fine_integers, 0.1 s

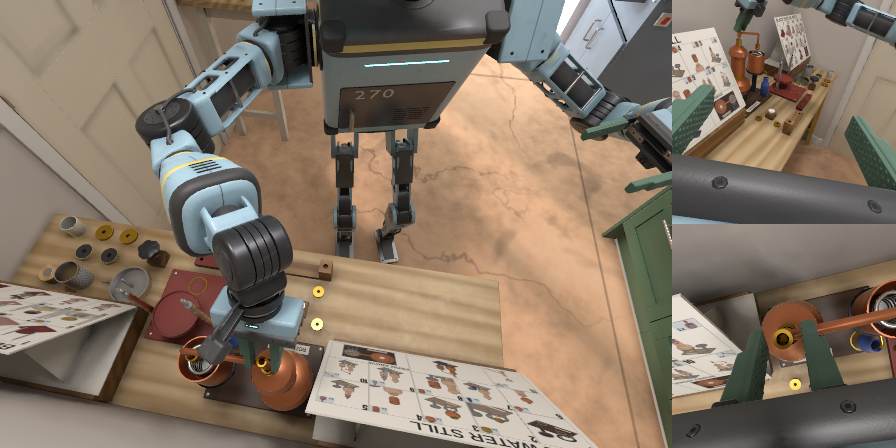R 685 -293 346, 42 -11 -90, -25 -97 0, 29. L 424 299 434, 16 -98 -11, -99 -16 -5, 110. Base. Camera 777 -186 900, -49 3 -87, 7 100 -1
68465,-29332,34582,29898,-3810,6746,2910,42448,29887,43385,13943,-12381,13032,11000,0,0,0

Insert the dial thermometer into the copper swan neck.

67221,-29103,35182,29966,-3553,6761,2910,42420,29903,43405,13941,-12383,13037,11000,12,7,1
